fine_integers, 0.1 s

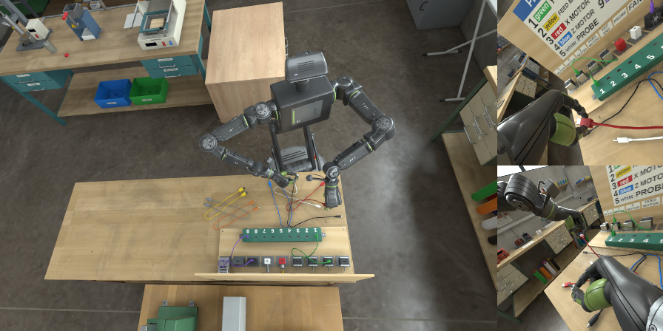R 330 -140 122, -15 87 -48, 99 16 -2, 0, tips 16 37 124, 16 57 125, 7 45 63, -10 43 56, -22 42 51. L 540 -43 140, 1 3 -100, -97 24 0, 0, tips 13 -37 124, 26 -59 126, 7 -45 63, -10 -43 56, -22 -42 51. Base. Camera 886 -349 1492, -46 -1 -89, 26 96 -15
32988,-13966,12202,-14189,-16539,-8258,0,1556,3652,12386,1591,5699,12539,676,4470,6311,-1014,4335,5552,-2199,4158,5078,54049,-4332,14032,-19162,24535,257,0,1334,-3694,12359,2566,-5878,12606,655,-4470,6270,-1029,-4319,5587,-2214,-4192,5102,0,0,0

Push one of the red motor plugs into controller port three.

32929,-13911,12255,-14202,-16557,-8253,0,1789,4916,11978,1798,4401,12033,670,4415,6330,-1027,4364,5530,-2158,4157,5079,53947,-4416,14023,-19163,24537,277,0,1972,-5796,11519,1993,-3517,11512,653,-4454,6252,-1042,-4350,5578,-2174,-4190,5093,-6,8,4
